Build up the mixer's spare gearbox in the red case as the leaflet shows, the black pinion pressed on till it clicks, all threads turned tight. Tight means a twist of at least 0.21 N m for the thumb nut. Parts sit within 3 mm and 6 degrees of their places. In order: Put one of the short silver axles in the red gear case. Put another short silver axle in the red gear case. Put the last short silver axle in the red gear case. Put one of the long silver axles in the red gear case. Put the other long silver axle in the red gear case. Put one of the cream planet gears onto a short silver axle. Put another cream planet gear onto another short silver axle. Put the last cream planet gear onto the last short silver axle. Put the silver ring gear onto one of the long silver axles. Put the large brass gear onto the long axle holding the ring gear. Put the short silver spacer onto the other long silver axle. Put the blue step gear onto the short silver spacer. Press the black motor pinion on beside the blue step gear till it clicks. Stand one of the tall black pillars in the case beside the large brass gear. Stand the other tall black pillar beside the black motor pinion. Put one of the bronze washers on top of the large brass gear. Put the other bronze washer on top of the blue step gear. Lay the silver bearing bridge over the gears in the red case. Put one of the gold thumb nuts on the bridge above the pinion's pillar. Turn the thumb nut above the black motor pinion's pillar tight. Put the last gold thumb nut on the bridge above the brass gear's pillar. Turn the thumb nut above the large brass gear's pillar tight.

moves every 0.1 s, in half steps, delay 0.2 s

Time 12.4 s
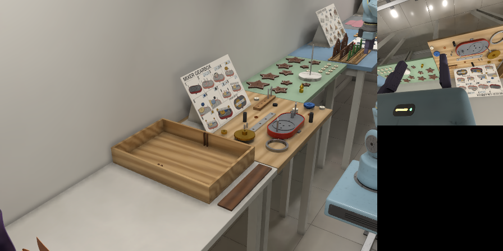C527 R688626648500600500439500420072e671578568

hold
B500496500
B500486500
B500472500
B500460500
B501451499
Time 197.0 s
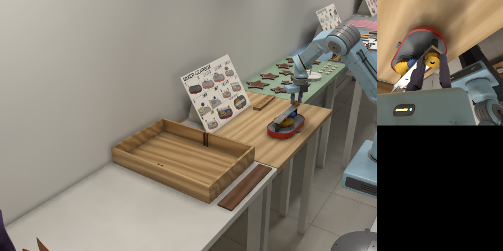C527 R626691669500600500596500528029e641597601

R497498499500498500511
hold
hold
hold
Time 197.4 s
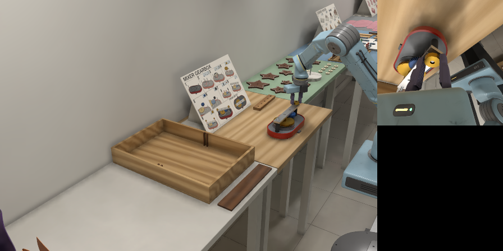C527 R626691669500600500596500527037e641597601

R497498499
R500498500500494500500
R503498501500486500500
R502498503500468500500
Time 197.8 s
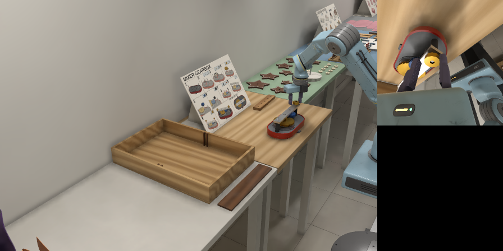C527 R626691669500600500596500528040e641597601

R498500508500446500500
R495500512500420500500
R491500512498402501500
R487500510498396501500
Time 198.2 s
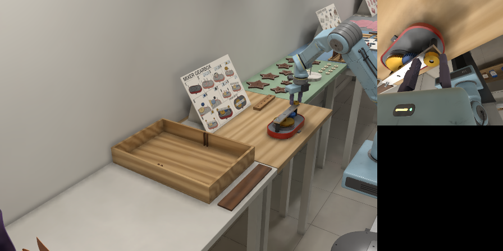C527 R626691670501600500577499564040e646595605

R483500507500390500500
R484500505500390500500
R485500502500392500500
R485500497500392500500
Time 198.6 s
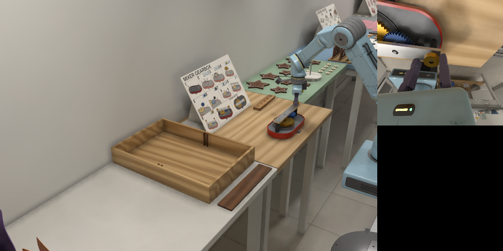C527 R623691672500600500506500600040e651593611

R484500493498394501500
R486500492498394501500
R489500488500392500500
R491500484500392500500
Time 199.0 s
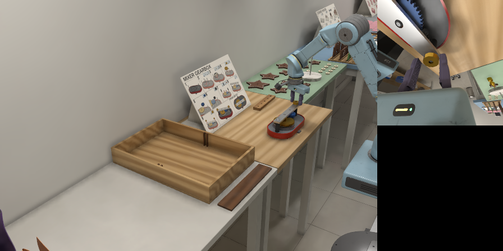C527 R620691671500600500431500572040e656591616

R494500485500394500500
R498500485500392500500
R502500483500392500500
R504500484500392500500
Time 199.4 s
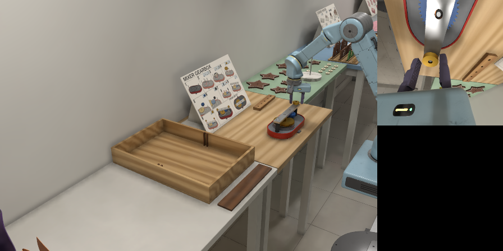C527 R618691667500600500400500498040e661590619

R505500485500390500500
R509500488500392500500
R513500490500394500500
R516500491499394498500
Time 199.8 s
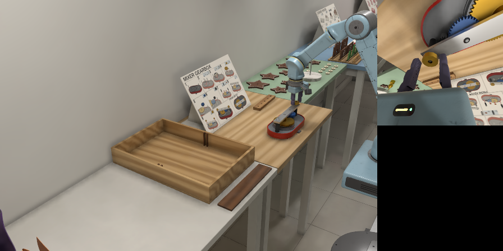C527 R619691664500600500434500425040e667588621

R516500495500392500500
R516500500500392500500
R517500502500392500500
R515500505498394501500
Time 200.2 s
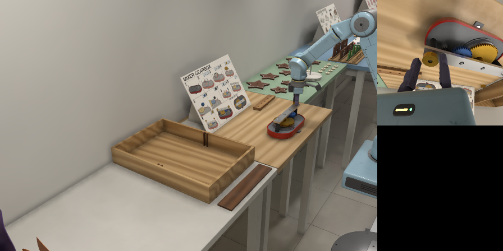C527 R623691663500600500511500401040e673587625

R514500508498394501500
R513500511500392500500
R510500513500394500500
R506500515500392500500
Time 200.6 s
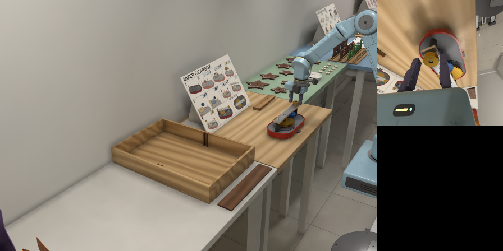C527 R626691665500600500580500440040e678588629

R503500517500396500500
R499500514500414500500
R496500509498436501500
R498500504497466499500
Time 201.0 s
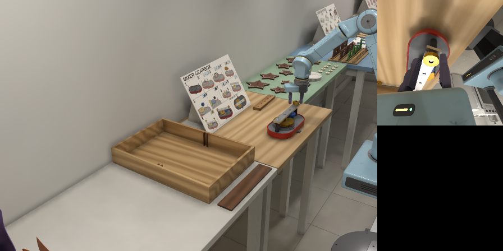C527 R627691668500600501599500512040e682589635

R499500503500488500500
hold
hold
R499502498
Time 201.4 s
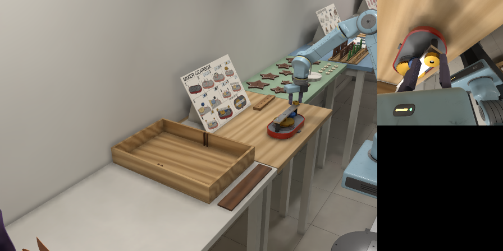C527 R626691669500600500596500528040e683590636

R498502497499500498480
hold
hold
hold
hold
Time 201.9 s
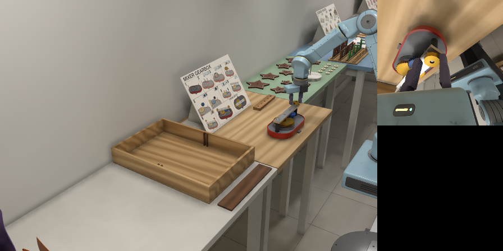C527 R626691668501600500596500528030e683590636

hold
R499500498500504500500
R499500498500526500500
R499500494500552500500
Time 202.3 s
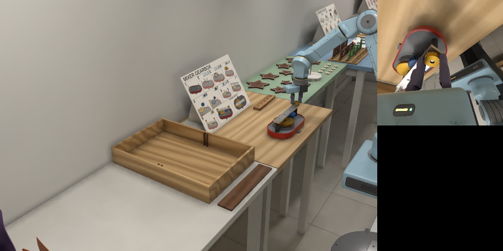C527 R626691668501600500596500528029e683590636

R499500491501580502500
R497500488501600502500
R495500487500610500500
R493500488502610499500
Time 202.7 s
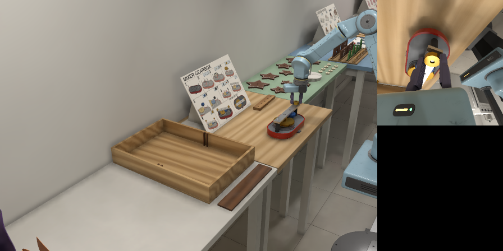C527 R626691667500600499598500481029e680589632

R490500490502608499500
R489500493500608500500
R488500495500608500500
R486500496502610499500
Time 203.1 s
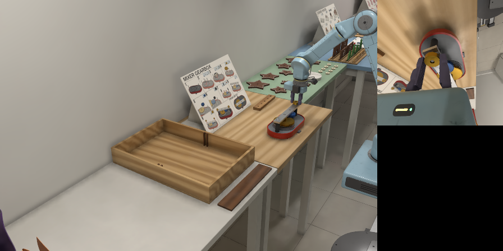C527 R624691664500600499553500415029e675588627

R486500499502610499500
R488500503502608499500
R489500504502610499500
R490500506502608499500
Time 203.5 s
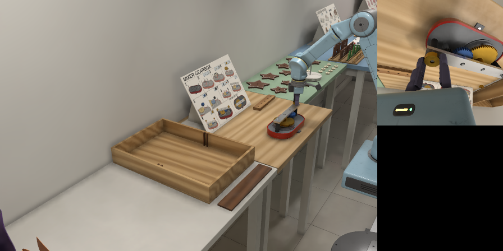C527 R622691664500600499472499404029e669588623

R492500509502610499500
R494500510502608499500
R495500512502610499500
R498500513502608499500
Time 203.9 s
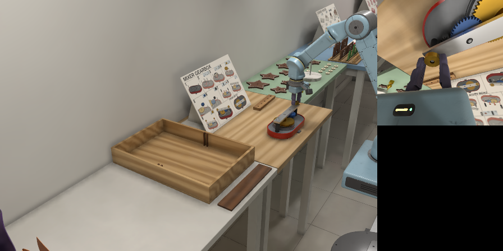C527 R619691666499600500410499456029e663589620

R502500511499606498500
R504500511499610498500
R506500510499608498500
R508500509499608498500e481506488
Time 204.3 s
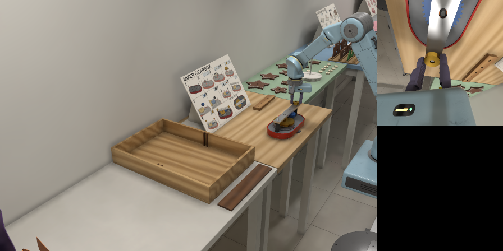C527 R619691669500600500407499537029e658590617

R510500506500610500500
R512500505500608500500
R513500502499606498500
R513500499500610500500
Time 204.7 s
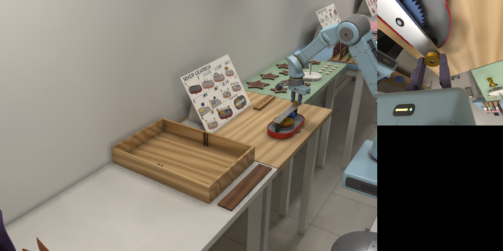C527 R622691671500600500464500593029e654592613

R511500496500610500500
R510500494500610500500
R509500492500610500500
R508500491500604500500
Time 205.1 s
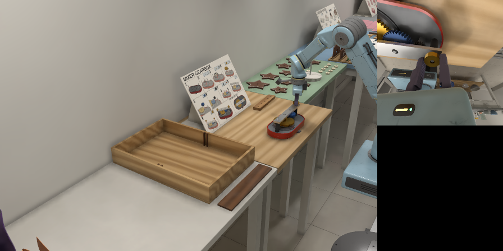C527 R625691671500600500546500589029e648594607

R504500491500588500500
R502500492500564500500
R500500496500534500500
R499500498500512500500
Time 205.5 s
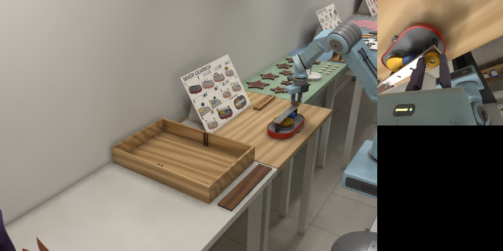C527 R626691669500600500593500537029e642597601

hold
hold
R498500501500498500511
hold
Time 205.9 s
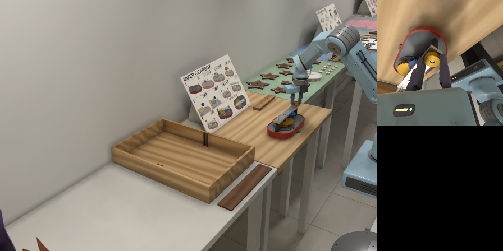C527 R626691668500600500596500527029e641597601

hold
hold
R500500500500496500500
R502500503500492500500
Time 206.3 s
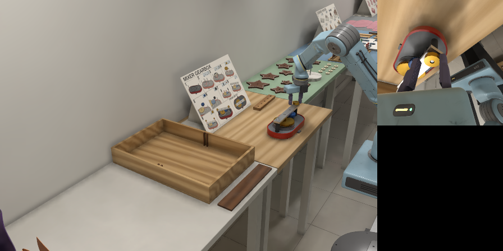C527 R626691668500600500596500527040e641597601

R503500505500478500500
R501500509500458500500
R496500509500434500500
R493500511500408500500
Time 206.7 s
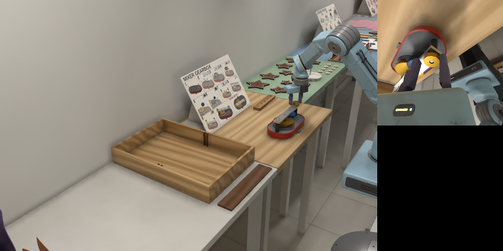C527 R627691669500600500592500538040e643596603

R490500510500394500500
R487500510498392501500
R483498507498392501500
R483500503500394500500
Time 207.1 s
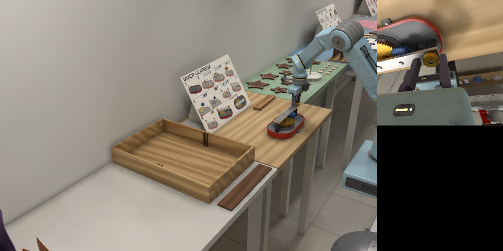C527 R625691671500600500545500589040e649593609

R483500498500392500500
R484500496500392500500
R486500492500392500500
R487500489500392500500
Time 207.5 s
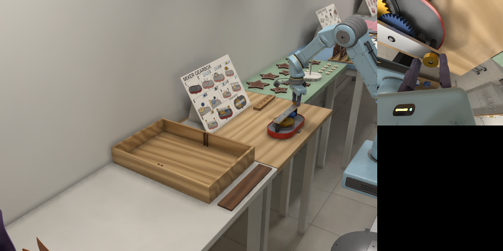C527 R621691672500600500466500594040e654592615

R490500487500394500500
R492500486500392500500
R495500484499392498500
R500500484499394498500
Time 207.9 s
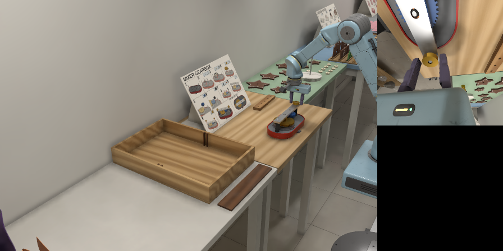C527 R618691669500600501407500538040e659590618

R504500484500394500500
R507500484498394501500
R508500486500390500500
R512500489500392500500
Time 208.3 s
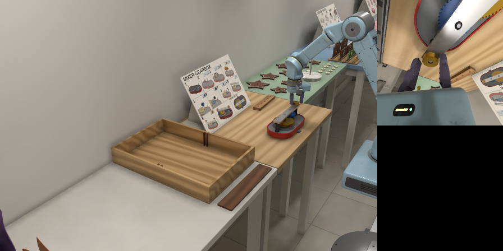C527 R619691666500600500409500458040e664589621

R513500490500392500500
R515500494500390500500
R517500497500392500500
R518500499500392500500
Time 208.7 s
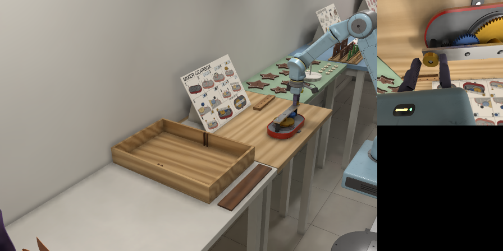C527 R621691663500600500469500405040e670588623

R516500504498392501500
R514500508497392499500
R513500511500390500500
R510500513500392500500
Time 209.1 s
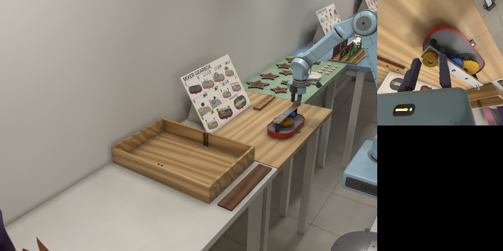C527 R625691664500600500550500413040e676588628

R510500513500392500500e528508532
R505500516498392501500
R502500515498404501500
R497500511500422500500
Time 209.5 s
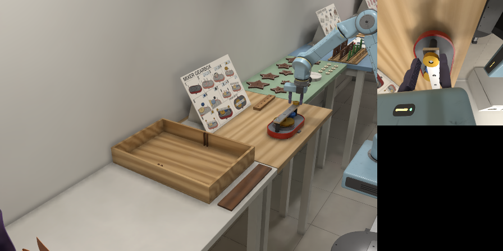C527 R627691666500600500598500478040e682589634

R497502506500448500500
R498500504500480500500
hold
R500500500
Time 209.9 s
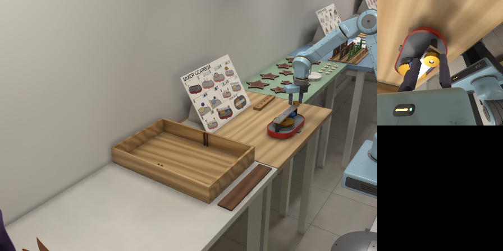C527 R627691669500600500596500528040e684591638

hold
hold
R497502499
R497502499500500500480
R499500498
